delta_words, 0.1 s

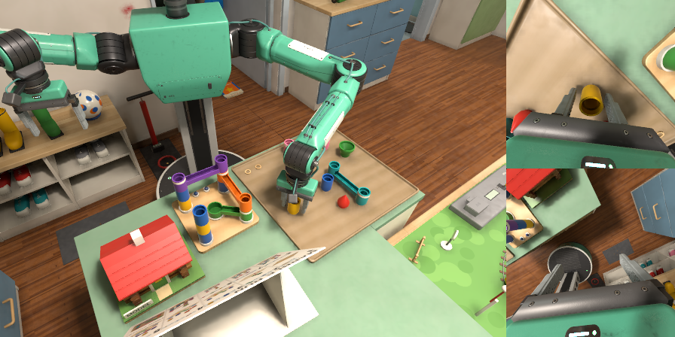R -513 490 640, 0 100 0, -97 0 -23, 110. L 120 764 588, 1 100 0, -91 0 42, 55. Base. Camera 1561, -1 71 70, 100 1 0

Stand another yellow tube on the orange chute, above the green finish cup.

R right 0 tipaway 0 L down 4 tipaway 0 close 28
